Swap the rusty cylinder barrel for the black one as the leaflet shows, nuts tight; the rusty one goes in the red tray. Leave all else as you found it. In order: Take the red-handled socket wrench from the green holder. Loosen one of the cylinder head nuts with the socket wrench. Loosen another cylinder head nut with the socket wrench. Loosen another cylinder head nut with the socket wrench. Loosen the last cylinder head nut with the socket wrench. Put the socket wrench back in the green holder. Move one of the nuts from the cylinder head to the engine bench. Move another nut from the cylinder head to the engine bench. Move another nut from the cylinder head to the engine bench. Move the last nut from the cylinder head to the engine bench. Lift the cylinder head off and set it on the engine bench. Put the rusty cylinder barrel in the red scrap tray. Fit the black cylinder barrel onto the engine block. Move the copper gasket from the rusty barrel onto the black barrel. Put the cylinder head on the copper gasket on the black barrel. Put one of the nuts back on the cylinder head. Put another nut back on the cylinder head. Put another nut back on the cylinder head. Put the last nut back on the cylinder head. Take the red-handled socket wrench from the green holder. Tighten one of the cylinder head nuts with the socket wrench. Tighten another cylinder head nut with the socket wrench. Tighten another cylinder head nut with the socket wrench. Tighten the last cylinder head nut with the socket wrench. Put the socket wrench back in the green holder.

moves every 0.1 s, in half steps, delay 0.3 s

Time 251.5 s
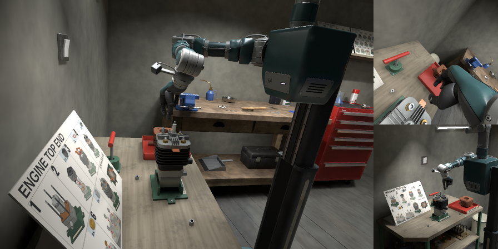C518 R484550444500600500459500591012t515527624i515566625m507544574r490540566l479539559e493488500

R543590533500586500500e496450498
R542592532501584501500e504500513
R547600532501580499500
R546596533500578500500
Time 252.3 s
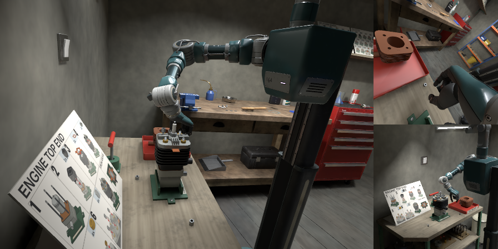C518 R499583459500600501574499567012t515527624i515566625m507544575r490540566l479540559e496495507

R524546513500540500500
R513524505499522501500
R506510500
R504502499
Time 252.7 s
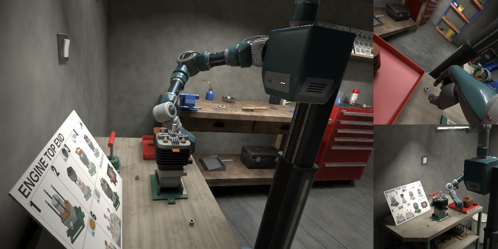C518 R507601465500600501598499522012t515527624i515566625m507544575r490540566l479540559e503506518

hold
hold
hold
R501506504500498500500
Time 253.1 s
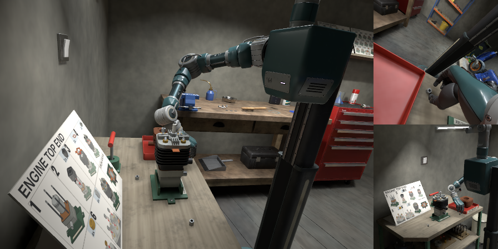C518 R509604466500600500599500512012t515527624i515566625m507544575r490540566l479540559e505508520

R501514507500496500500
R501522504
R501522501
R501514499
hold
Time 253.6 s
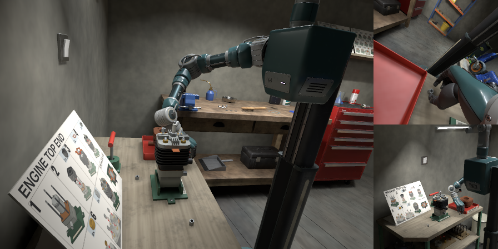C518 R508607467500600500599500514012t515527624i515566625m507544575r490540566l479540559e505509520

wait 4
R501500501
hold
hold
hold
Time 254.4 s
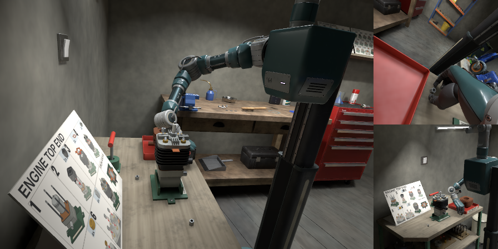C518 R508609467500600500599500514012t515527624i515566625m507544575r490540566l479540559e505510519

Rt500502500i500498500
Rt500504500i500496500
Rt500504500i500496500
Rt500504500i500496500
Rt500503500i501496500
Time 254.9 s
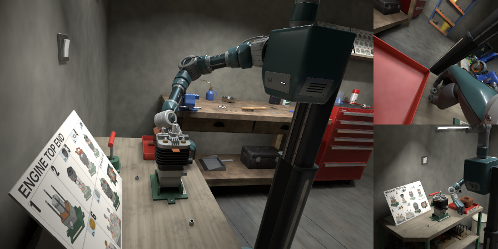C518 R508609468500600500599500514011t515528624i515565625m507544575r490540566l479540559e505510519

Rt500503500i501496500
Rt500504500i501496500
R501498499t499500500i500499500
Rt500504498i500495498m500500499r500500499l500500499
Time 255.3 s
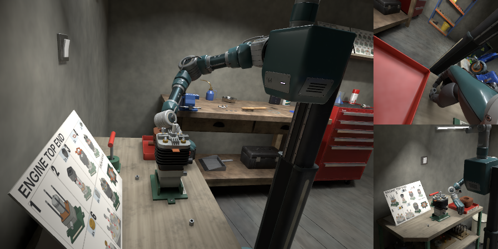C518 R508609468500600500599500514004t515533624i516560625m507544575r490540566l479540559e505510519

Rt501510497i501490496m500500497r500500497l500500497
Rt502514495i502487495
Rm500500497r500500497l501500497
Rm500500497r500500497l501501498
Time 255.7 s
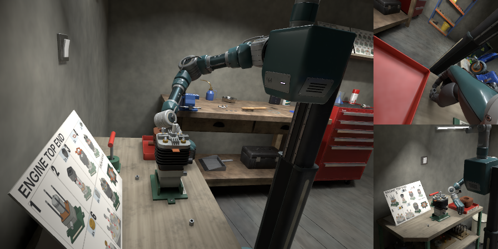C518 R508609468500600500599500514002t515534624i516558625m507544574r490540565l479540558e505510519

Rm500500497l501501498
Rm500500497r500500497l500500498
R501498499m500500497l500500498
R503486497m500500497r500501497l500500498
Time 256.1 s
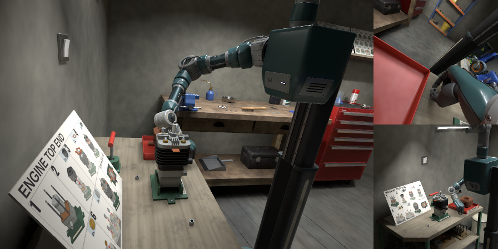C518 R508609468500600500599500514001t515535623i516558625m507544570r490540561l479540555e505510519

R502470496500496500500
R500458492500486500500m500500497r500501498l500501498
R497448486500472500500
R496432476500448500500m500500497r500501498e471462467
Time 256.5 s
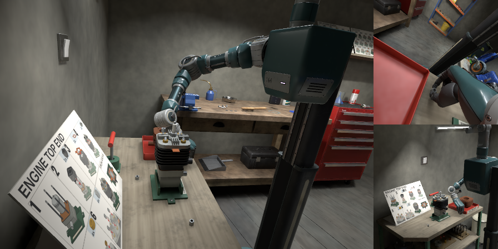C518 R508606468500600500599500515001t515535623i516558625m507544566r490541558l479540553e505509520

R494416467500428500500
R491404462501416501500
R490396457503410500500m500501500r499502499
R490396457501406499500
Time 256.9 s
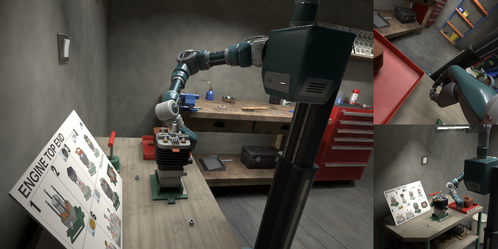C518 R507593463500600499588500547001t515535623i516558625m507544563r490542556l478541551e500501514

R490398457501406499500
R491410459500406500500e481434443
R490424457500406500500e487422437
R490440457500406500500e493416440
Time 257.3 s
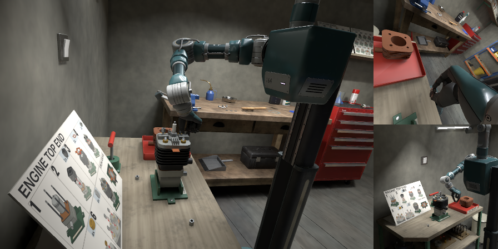C518 R505571455500600500540500592001t515535623i516558625m507545563r489543556l478541551e494489502

R491454456500404500500e498432452
R491466456500404500500e502452465
R491480459500406500500e503464483
R490484457500406500500e506466492
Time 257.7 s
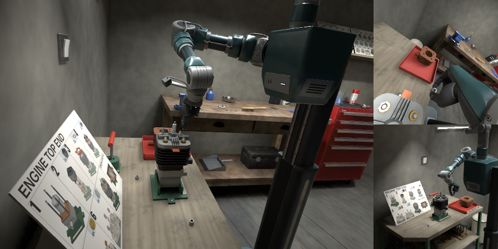C518 R502559447500600500481500598001t515535623i516558625m507545563r489543556l478541551e492477493

R492486457500404500500e505476511
R492488457500406500500e507482524
R494492462500414500500
R495504472500440500500
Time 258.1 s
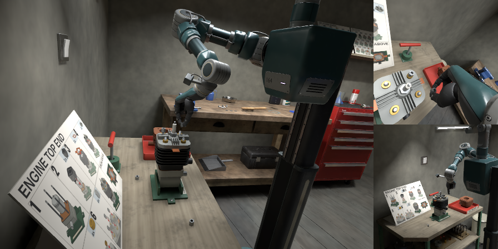C518 R500554437500600500418500557001t515535623i516558625m507545563r489543556l478541551e493466488

R499514484500466500500
R502514493500486500500
hold
hold
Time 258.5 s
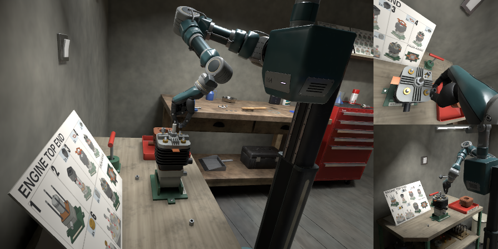C518 R498554432500600501401500516001t515535623i516558625m507545563r489543556l478541551e494464492

hold
R503500497
R503502494
R503504494
R503504497
R501504499
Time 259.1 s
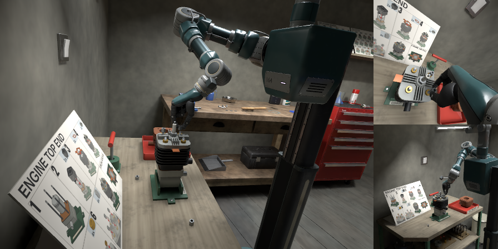C518 R498555431500600501401500513001t515535623i516558625m507545563r489543556l478541551e494465492

R501504499
R503504497
R504504499
R504506499
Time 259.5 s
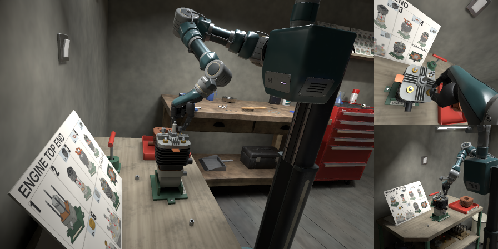C518 R498556431500600501401500513001t515535623i516558625m507545563r489543556l478541551e493466491

R504510499
hold
hold
hold
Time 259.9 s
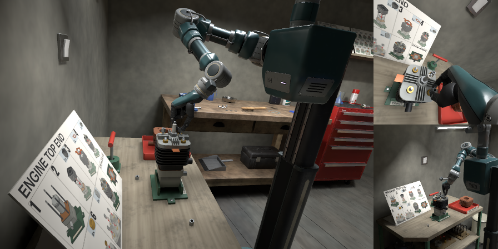C518 R498557431500600501401500513001t515535623i516558625m507545563r489543556l478541551e493466491

R500500500500522500500
R500500500500546500500
R500502500500568500500
R500502500500582500500
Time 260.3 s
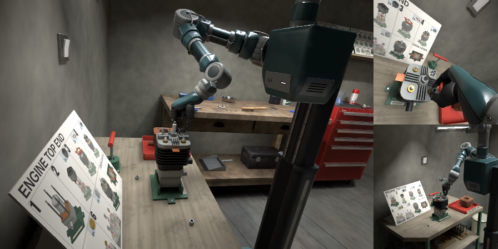C518 R499558431500600501401500513002t516535623i516557625m507545563r489543556l478541551e493467490

R500500500500590500500e495534460
R500500500501590501500e497514462
R500500500503578500500e499496467
R500500500500560500500
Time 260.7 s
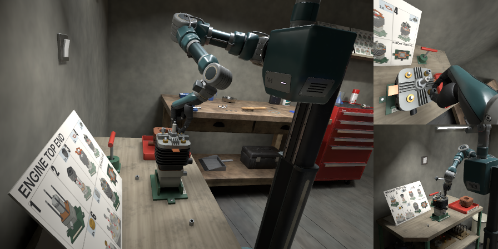C518 R498558431501600500420501560002t515534624i516557624m507545563r489543556l478541551e491474482

R500500500500534500500
R500500500500514500500
R501500499
hold
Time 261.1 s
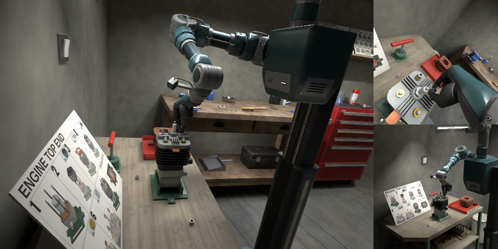C518 R498558431501600500459501591002t514534623i516557624m507545563r489543556l478541551e491474478

Rt503510497i501492497
Rt501503499i500497499
Rt500499500i500501500
Rt500499500i500501500
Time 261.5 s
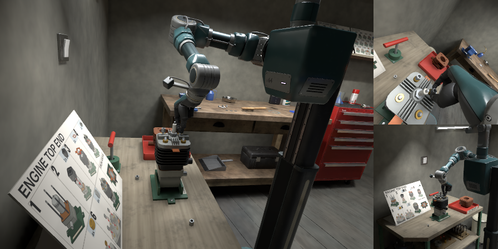C518 R498558431501600500462500592002t514534624i516557624m507545563r489543556l478541551e491475478

Rt500499500i500502500
Rt500498500i500503500
hold
Rt501498500
Rt501499500i500503500m500500502r500499502l500499502
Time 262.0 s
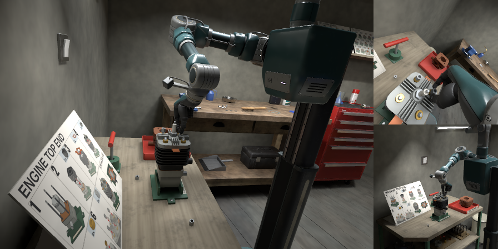C518 R498558431501600500461501592006t514531624i516559624m507545563r489543556l478541551e491474478

hold
Ri499503500m500498506r501497503l501498503
Ri499502501m499500504r500498506l501498503
Rt500499501m499499507l501499505
R503498500t501498501i500502501
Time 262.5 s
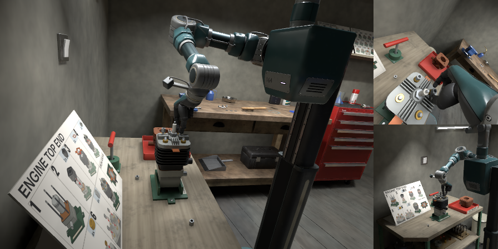C518 R498558431501600500461501592009t514529624i516562625m507545565r490542557l478541552e491474478

R503486500i500501500m500499504r500500502
R506474497500498500500m500500502r500500502l500500502e506466494
R514468492500492500500r500500502e510448479
R529466484501484501500r500500502
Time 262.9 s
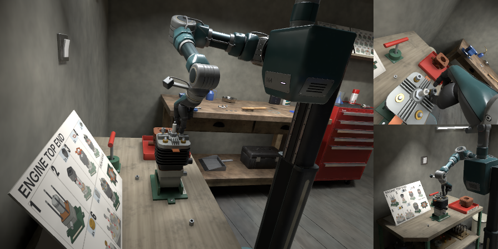C518 R498558431501600500461501592011t515528625i515566626m506543572r490540563l479539558e491474478

R550460471500472500500m500500501
R566454462500462500500
R577450456500454500500
R582454449500448500500
